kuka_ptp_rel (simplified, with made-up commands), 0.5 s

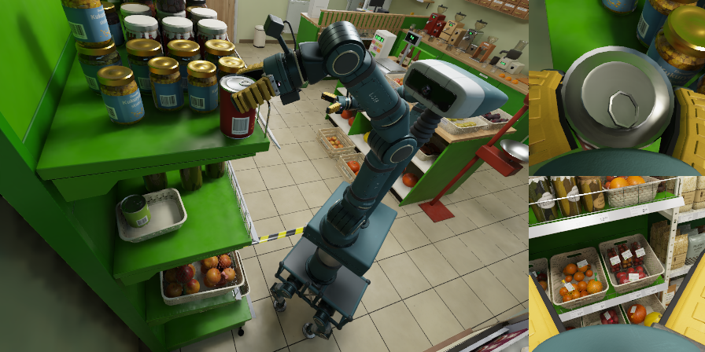R joints 9 -9 -21 132 84 61 42, 448 -270 1350, 75 66 -7, 66 -75 6, 87. L joints 81 -22 28 57 13 68 165, 335 508 1715, 68 54 -50, 62 -79 0, 67. Torso joints 221. Camera 32 860 1956, 36 -60 -71, -78 -62 13

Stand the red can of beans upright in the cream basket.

L: PTP_REL {A1 -4.42, A2 7.01, A3 -10.33, A4 -11.49, A5 3.96, A6 7.53, A7 -6.98}
L: GRIP(57.0)
